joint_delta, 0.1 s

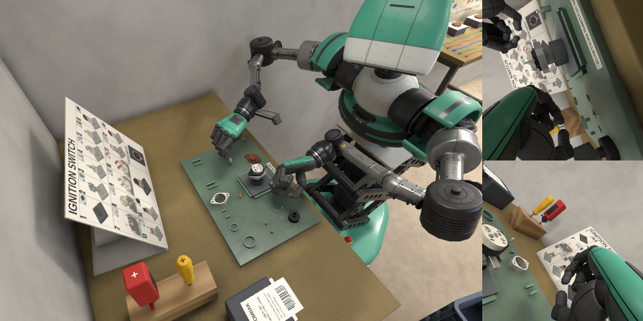R joints 82 66 -71 126 22 -37 49, 598 -120 90, 59 14 -79, 64 51 57, 2, tips 17 34 106, 18 60 108, 6 43 74, -9 40 66, -22 39 59. L joints 116 38 -111 137 16 -94 34, 515 96 69, 67 60 -43, -66 75 1, 1, tips 18 -35 106, 18 -59 108, 6 -44 74, -10 -40 66, -21 -39 59. Torso joints 128. Base. Camera 851 440 745, -34 -58 -74, -87 50 0

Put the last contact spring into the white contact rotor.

R499500500500499501501501t500500500i500500500m500500501r500500500l500500500 L503527553488606545517499t500500500i499500500m500501500r500500500l500500500
